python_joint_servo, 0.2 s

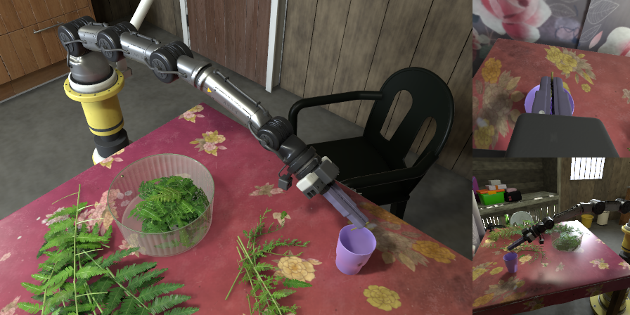R joints -4 77 1 30 2 11 -1, 861 68 153, 88 7 -47, 8 -100 0, 2. Camera 999 -436 768, -49 53 -69, 73 69 0
arm.servo_j([-0.078, 1.342, 0.012, 0.517, 0.027, 0.187, -0.026])
arm.gripper.move(0.002)

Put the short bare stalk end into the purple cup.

arm.servo_j([-0.078, 1.347, 0.012, 0.514, 0.028, 0.185, -0.027])
arm.gripper.move(0.000)
